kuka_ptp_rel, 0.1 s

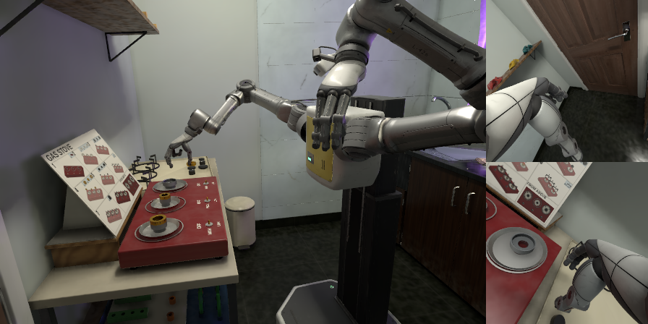R joints 99 86 -111 121 58 -47 75, 642 -367 140, 0 0 -100, 100 -7 0, 67, tips 12 9 134, 26 92 136, 7 92 136, -11 44 71. L joints 110 120 -63 117 -88 111 -120, 342 480 407, 0 0 -100, -71 -70 0, 104, tips 9 10 133, 25 -112 135, 6 -113 135, -11 -113 131. Torso joints 657. Base. Camera 643 1016 535, -21 -94 -28, -97 23 -4

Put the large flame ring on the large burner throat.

R: PTP_REL {A1 -0.78, A2 1.84, A3 0.02, A4 -0.96, A5 0.62, A6 0.19, A7 -1.14}
R: GRIP(66.3)
